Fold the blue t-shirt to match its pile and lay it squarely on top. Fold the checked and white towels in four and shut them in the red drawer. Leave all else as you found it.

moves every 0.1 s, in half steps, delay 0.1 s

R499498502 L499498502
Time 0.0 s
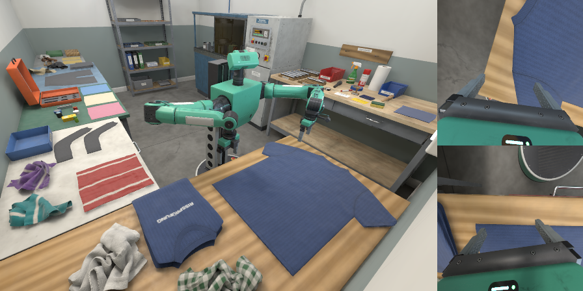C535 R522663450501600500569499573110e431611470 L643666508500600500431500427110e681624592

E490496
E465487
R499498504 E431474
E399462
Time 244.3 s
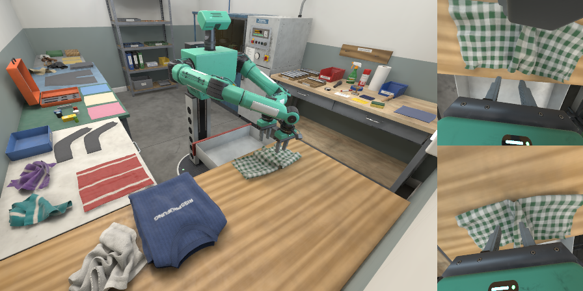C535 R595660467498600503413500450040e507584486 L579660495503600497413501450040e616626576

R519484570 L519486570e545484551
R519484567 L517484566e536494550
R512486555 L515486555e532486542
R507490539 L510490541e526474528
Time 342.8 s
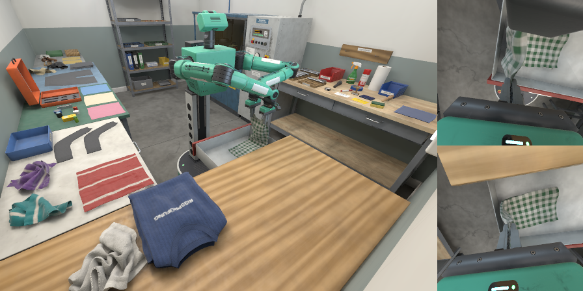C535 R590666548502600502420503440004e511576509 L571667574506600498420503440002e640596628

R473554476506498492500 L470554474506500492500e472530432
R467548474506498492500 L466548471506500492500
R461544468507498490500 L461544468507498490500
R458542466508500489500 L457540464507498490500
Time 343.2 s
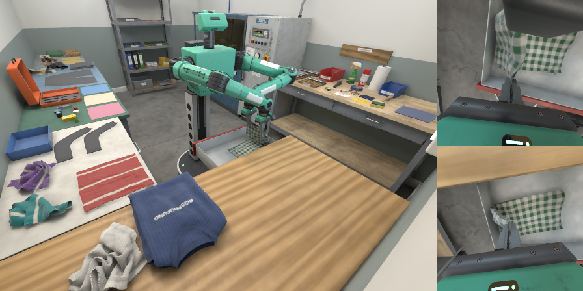C535 R585678543508599507421511439004e505583502 L565678568511599503421511440002e634602614

R457538464508500489500 L456538462507498490500
R457538464507498490500 L458536463507500490500
R458538466507498490500 L458538466507500490500
R458540466509498491500 L458538466505500489500
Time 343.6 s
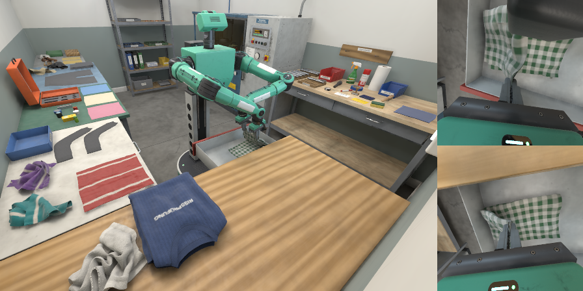C535 R577687535516598512423520440004e494588494 L557687560518598509423520439002e625609598

R458542466509500491500 L460542467505498489500e444524441
R460544467506500492500 L460542467506500492500
R461542468506500492500 L460542467506500492500
R462540471506500492500 L463540469506500492500
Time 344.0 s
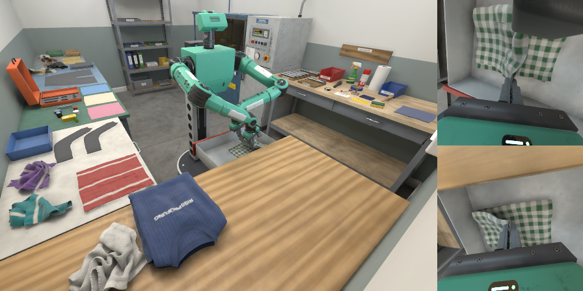C535 R568696528522596518425528441004e482595489 L549696552525596513425528440002e613615586

R468534475506500492500e459528488 L470534474505500493500
R476526483 L477524481503500495500
R489512492501500498500 L489512492
hold
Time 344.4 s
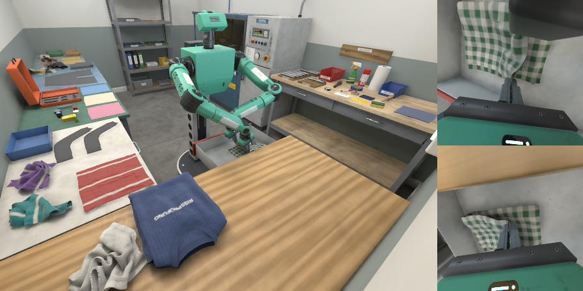C535 R562703522527594521426534442004e474601486 L542703547530594518427534441002e602620579

L500498503
hold
hold
hold
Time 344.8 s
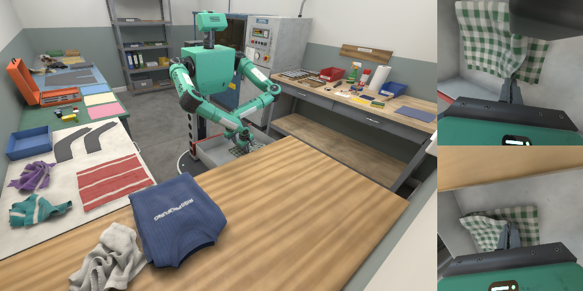C535 R562704522527594521426534442004e473601486 L542704546530594517427534441002e601621578

hold
R502498501 L502498501
hold
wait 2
R497502500 L497504500
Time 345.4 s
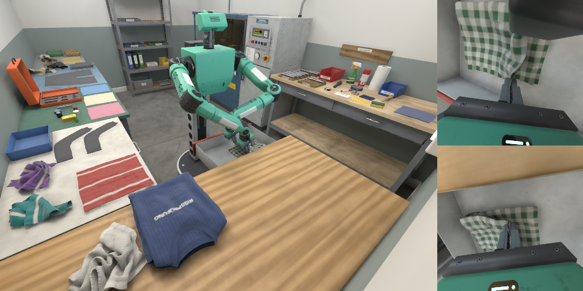C535 R562704521527594521426534442004e473601486 L542704546530594517427534441002e601621578

R495508497 L495508497
R491514491 L493514493
R491516489 L493518490500502500500
R493516490 L493516493
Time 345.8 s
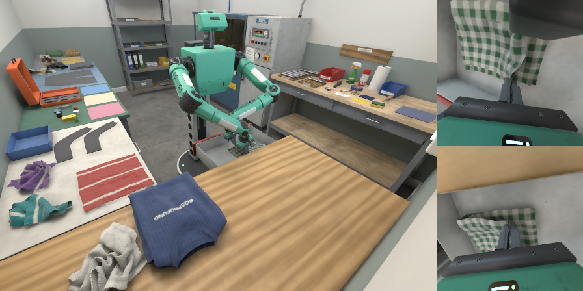C535 R561706520527594521426534442004e473602486 L541706545530594518427534441002e600622578

R495512494 L495510494
R497504498498500499500
R499500502 L500502500
hold
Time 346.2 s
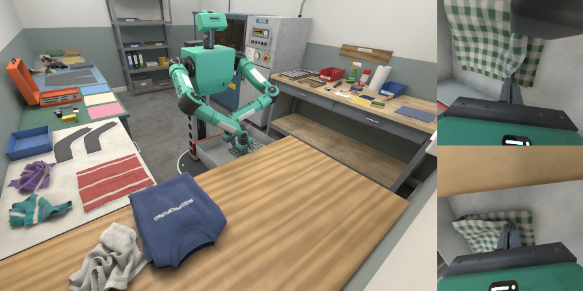C535 R560708518527594521426534442004e471604486 L540708543530594517426534442002e598623577

hold
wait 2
R499498502500500500510 L499498502500500500510
R499498502500500500508
hold
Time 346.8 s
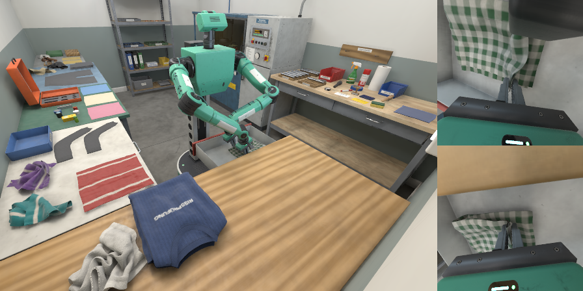C535 R560709519527594521426534442013e472604486 L540709543530594517426534442013e598624577

hold
R500496503500500500510 L500498503498500499509
L500496503
R499492502500500500508 L499492502500500500503
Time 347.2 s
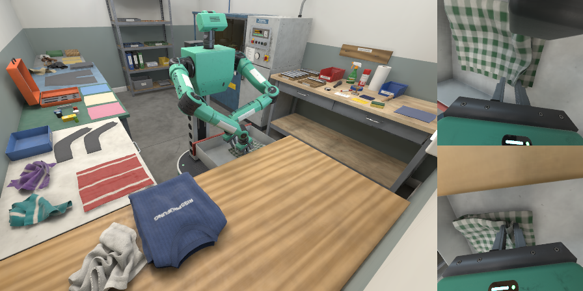C535 R560708519527594521426534442022e471604486 L540709543530594517426534442021e598624577

R496484499 L496484499
R494474498500500500503 L494476498
R491466496 L492470497
R487460494 L489466495500500500504e498480489
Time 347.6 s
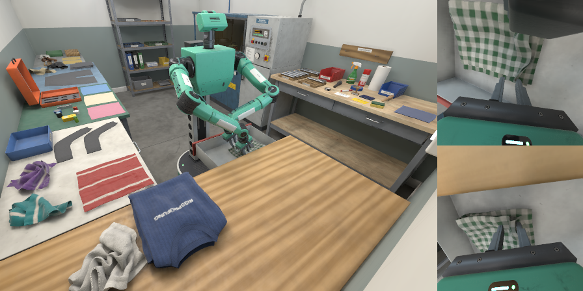C535 R559705518527594521426534442028e470602485 L539705543530594517426534442024e598622577

R478448489497500505500 L485454494498500503500e503472490
R469436488494500508500 L481444492495500507500
R463428486492502511500 L481438492494500508500
R462428488491502513503e481436492 L480438493493502510500
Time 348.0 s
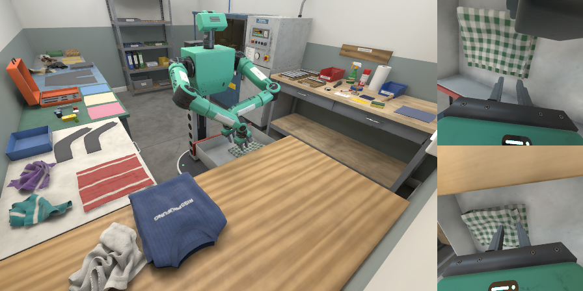C535 R554694515524595519425530441028e466594483 L536695541527595515425531441028e599617575

R461430482491502513500e479434495 L481436492492502511500
R461432479492500511500 L483436493494500513503
R457436474493500510500 L491436496495500511500
R455438470494502508503 L500436500496502509500
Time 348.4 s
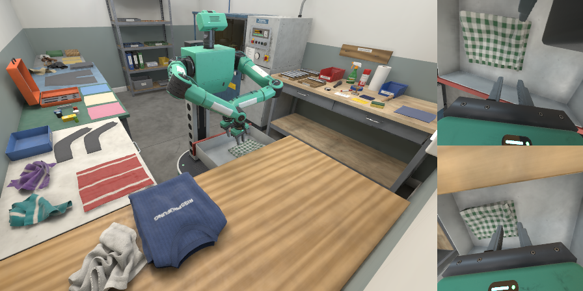C535 R546680511516598512422520440031e461581482 L533682539519598510423522440031e602612575

R454440468494502508500 L508438506496502509500
R454442468494502508500 L511436508495502511504
R456442469493502510500 L513436509495502511500
R455440466493502510504e462458505 L513436509495502511500e532468520
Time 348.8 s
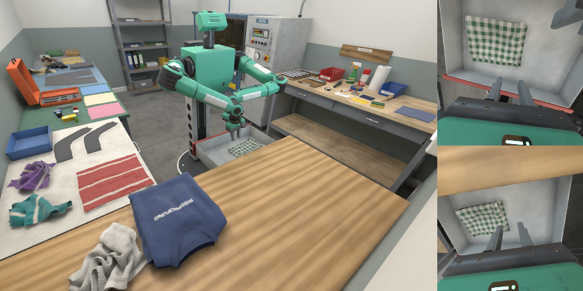C535 R536667504511599508420514441034e451572481 L534669540512599506420514441035e608607578

R454440468494500508500e461460507 L511436508496500509500
R453440467494500508500 L511436508496500509503
R453440467494502508500 L511436508496502509500
R457444467494502508500 L513438509496502509500
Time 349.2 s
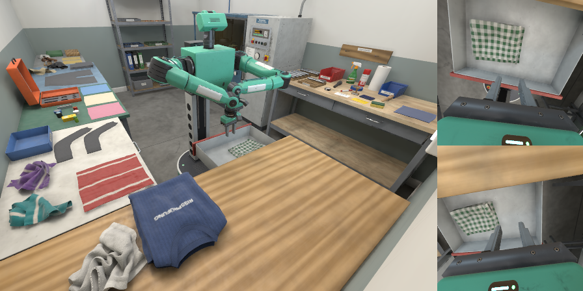C535 R526655497505600503419506441038e441563482 L537656541505600503419506441038e614600583

R465452473494502508500 L511448508495502507500
R474466482495502507503 L508462506497500505500
R486482492 L505480503
R496492499
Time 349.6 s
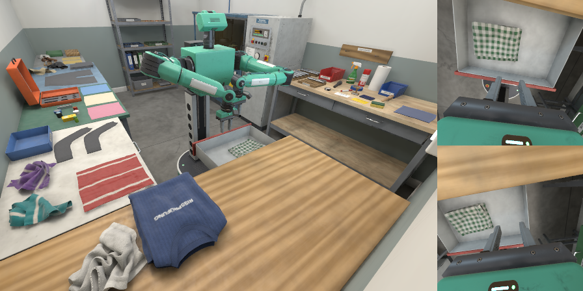C535 R520647491501600500418501442041e433558484 L539646542501600500419500442038e618596587

hold
hold
hold
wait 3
B504497496
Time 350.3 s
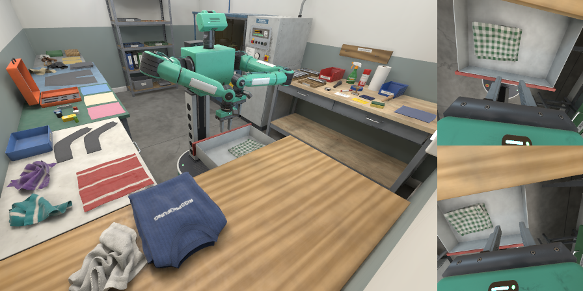C535 R520646491500600500418500442041e433558484 L539646542501600500419501442038e619596587

B512490488
R498500499 B521482479
B528476471
B535470463
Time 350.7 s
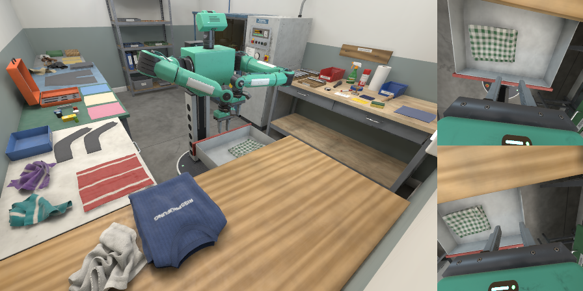C535 R515646486500600499417500445041e428558480 L536646536501600499417500444038e617596577

B541464456
B546459451
B549456448
B551453445
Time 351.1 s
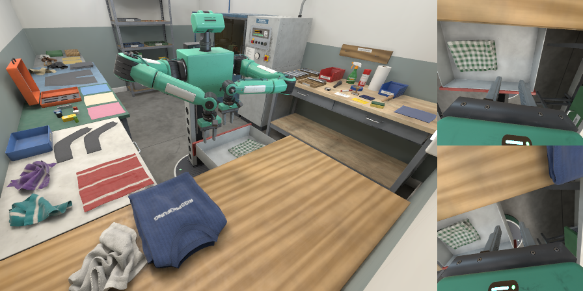C535 R495646460500600500411500455041e407558466 L521646508501600500411500455038e607596540

B552452444
L497498503 B551453445
B550456447
B546459450
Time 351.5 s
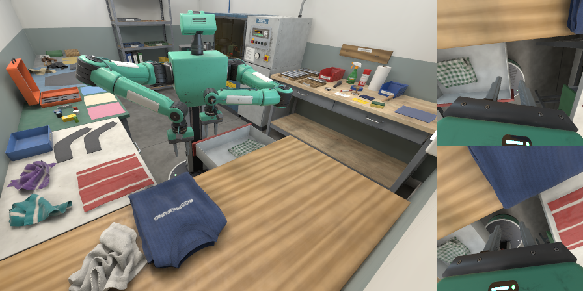C535 R463647432501600500405501470041e378558452 L496647474501600500405501470038e586596492

B542463455
B536468461
B530474468
B522481476
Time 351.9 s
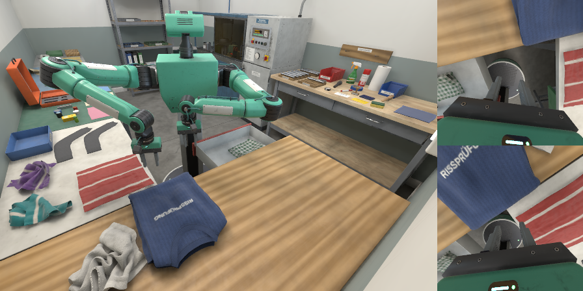C535 R433647412501600500401501483041e352558444 L472647450501600500402501483038e564595456

L505498505500500502500 B514488486
hold
hold
hold
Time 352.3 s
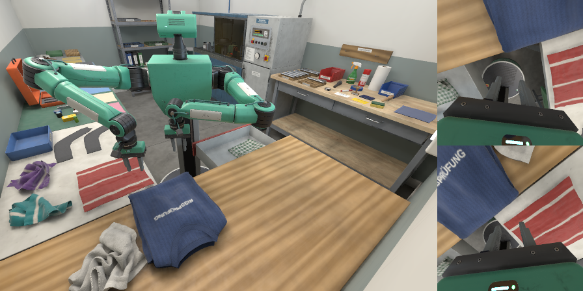C535 R422647406501600500401501488041e343558442 L463647442500600500401500487038e555596444

L500498502
hold
hold
hold
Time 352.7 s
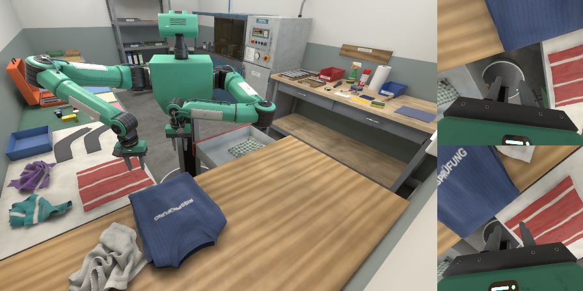C535 R423646407500600500401500488041e343558442 L463646443500600500401500487038e555596445

hold
hold
hold
hold
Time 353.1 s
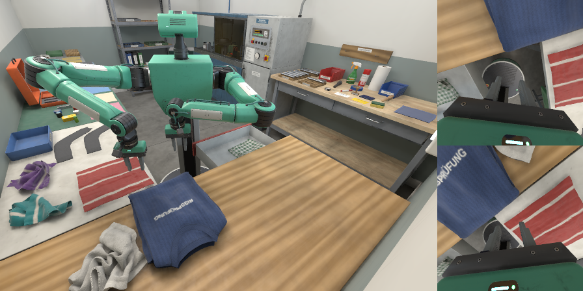C535 R423646407500600500401500487041e343558442 L463646443500600500401500487038e555596445

E491489
E470465
E446437
E431420
E435424
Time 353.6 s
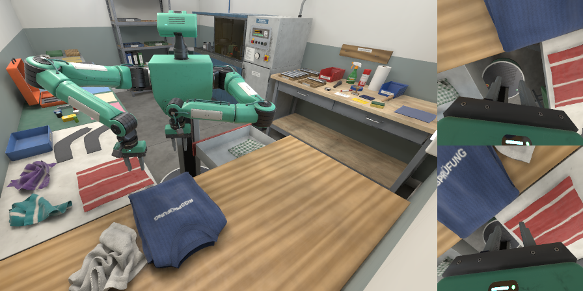C535 R423646407500600500401500487041e343558442 L463646443500600500401500487038e555596445

E456449
hold
hold
hold
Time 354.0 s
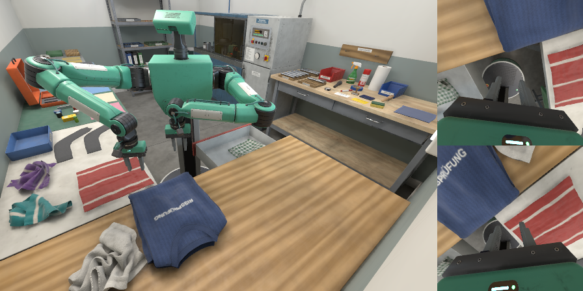C535 R423647407500600500401500487041e343558442 L463646443500600500401500487038e555596445

hold
hold
hold
R499500494500494500500
R494502483500486500500
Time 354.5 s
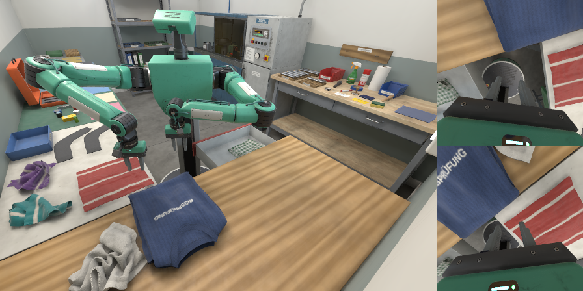C535 R423647407500600500401500487041e343558442 L463646443500600500401500487038e555596445

R492506469500476500500
R490508461500468500500
R487510458500466500500
R487508456500466500500
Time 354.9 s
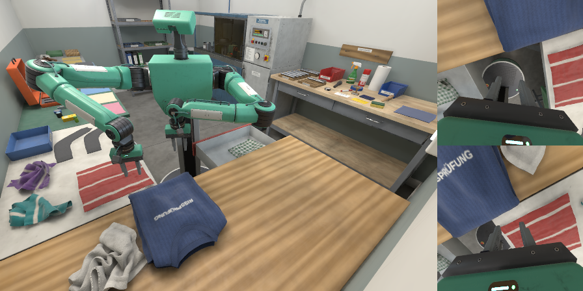C535 R421648400500600500405501469041e343560441 L463646443500600500401500487038e555596445

R487508456498466500500
R489508457498466500500
R489508457500466500500
R487508458500466500500
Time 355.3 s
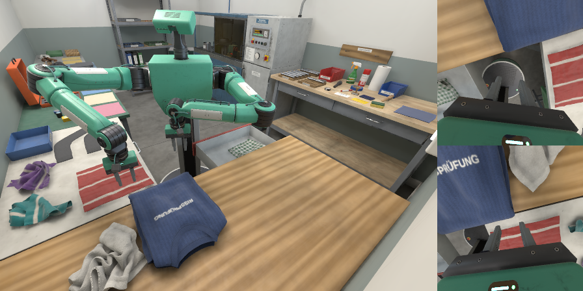C535 R418650390500600500415500447041e344564439 L463646443500600500401500487038e555596445

R487510456500466500500
R487508456498464500500e518514486
R487508458498464500500e520512486
R489508457498466500500
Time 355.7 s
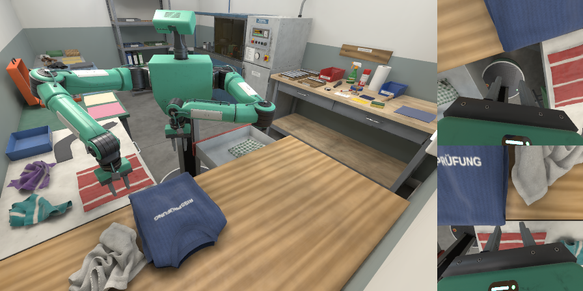C535 R415653380500600500432500427041e346567437 L463646443500600500401500487038e555596445

R489508457500466500500
R487508458500466500500
R487508458500466500500
R488508460500466500500
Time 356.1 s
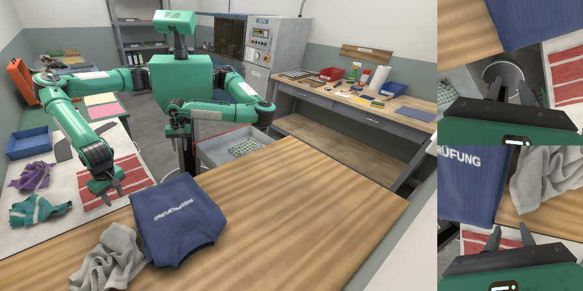C535 R412655371500600500451500413041e349570435 L463646443500600500401500487038e555596445

R491506465500472500500
R493504475498480500500
R498502488498490500500
hold
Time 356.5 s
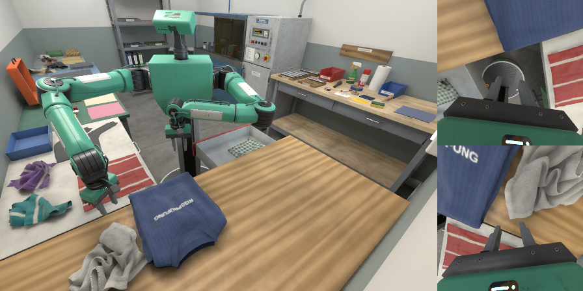C535 R410656364500600500468500405041e352574433 L463646443500600500401500487038e555596445

hold
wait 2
R500510502498500500500
R498524502496498501500
R495544505496496503500
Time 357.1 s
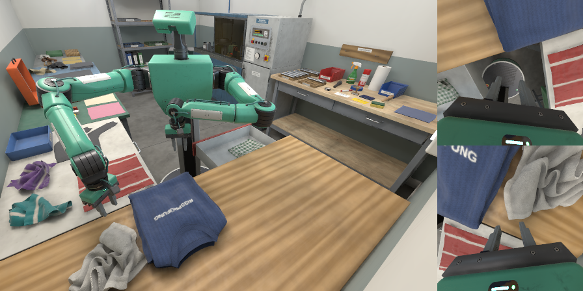C535 R410658364500600499469499405041e352574432 L463646443500600500401500487038e555596445

R493556505495496503500
R493562505493496504500
R495562505492498502500e507526495
R497560505494498501500
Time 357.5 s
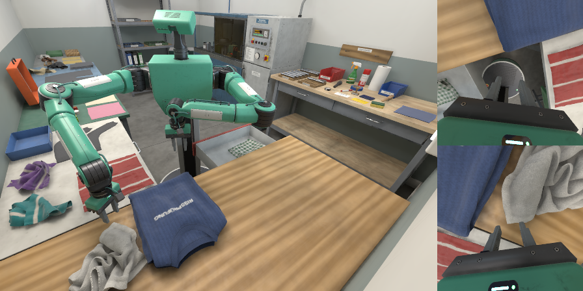C535 R408670364498600495471495404041e352579432 L463646443500600500401500487038e555596445

R499560504
R500550502
R500534502
R502516502
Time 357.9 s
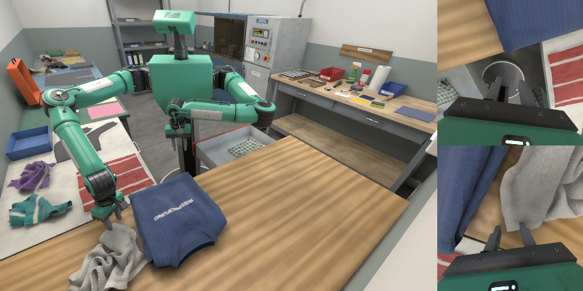C535 R408682364498600493472493404041e354585431 L463646443500600500401500487038e555596445

hold
hold
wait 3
R500500502
R500502502
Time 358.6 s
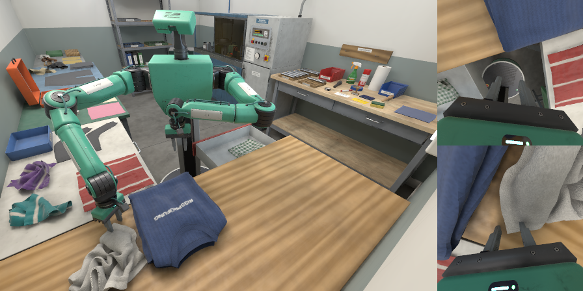C535 R408683364498600493472493404041e354586431 L463646443500600500401500487038e555596445

R500504502
R500504502
R500504502
R502504502
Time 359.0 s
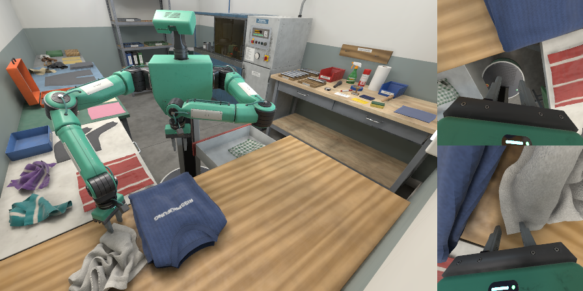C535 R408685364498600493472493404041e354587431 L463646443500600500401500487038e555596445

R502504502
hold
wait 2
R500504502
hold
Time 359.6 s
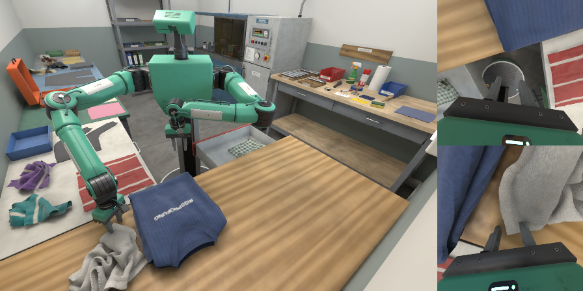C535 R408685364498600493472493404041e355587431 L463646443500600500401500487038e555596445

hold
R500504502500500500496
R500504500
R500504498500500500492
R499504496500500500494
R500504498500500500493
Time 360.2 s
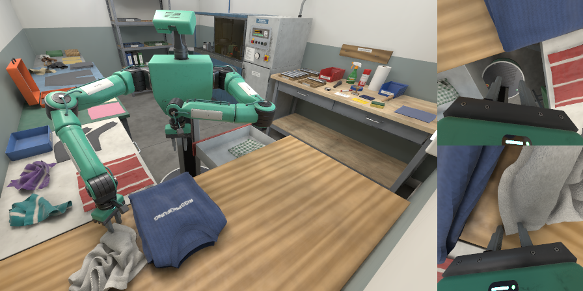C535 R408685364498600493472493404032e355587430 L463646443500600500401500487038e555596445

R499504496
R500504498500500500494
R499504496
R500504498502500500494
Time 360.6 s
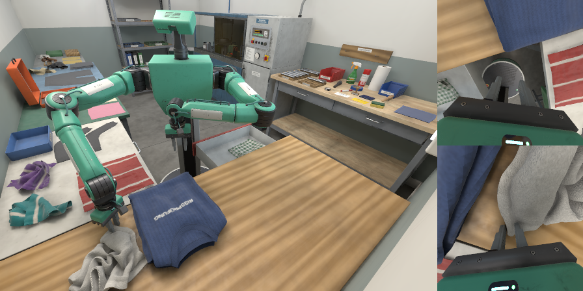C535 R408685362498600493472492404020e355588430 L463646443500600500401500487038e555596445

R499504496
R497504496500500500494
R496504493
R497504495500500502497
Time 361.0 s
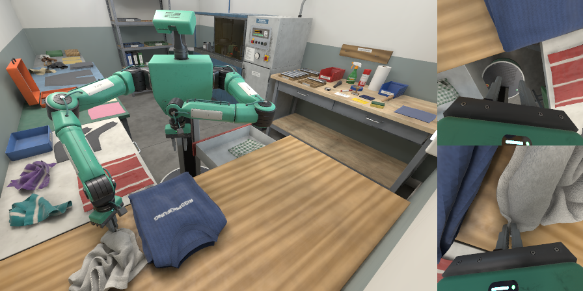C535 R407685361498600493472493404006e356588430 L463646443500600500401500487038e555596445

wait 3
R498506502500500500497
hold
hold
R498492500
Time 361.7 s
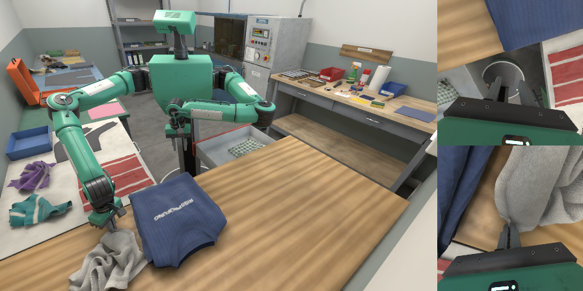C535 R407685360498600493472493404003e357588430 L463646443500600500401500487038e555596445

R495476497502500500500
R492454491504500499500
R492436489504500499500
R493426487504500499500
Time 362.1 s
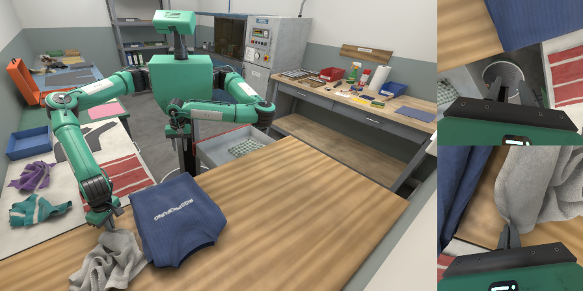C535 R406681359498600495472494404003e356587430 L463647443500600500401500487038e555596445

R494428489
R495430487502498500500
R497430486502496500500
R499428486502496500500
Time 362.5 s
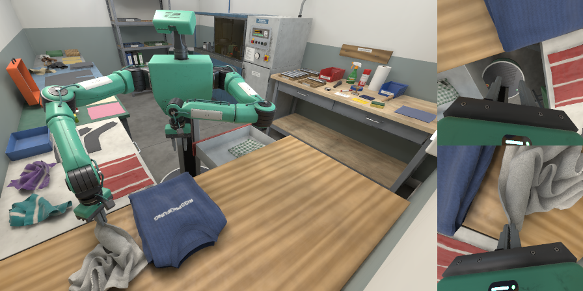C535 R404666356499600497472496404003e354581431 L463646443500600500401500487038e555596445

R500430488502496500500
R502430487e516470497
R502430487502496500500
R501428485
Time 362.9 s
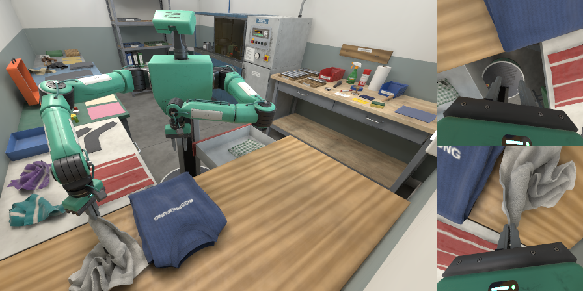C535 R404652353499600498475498403003e355575431 L463646443500600500401500487038e555596445

R500430488502496500500
R500428488500496500500
R500430488500496500500
R500428488500496500500
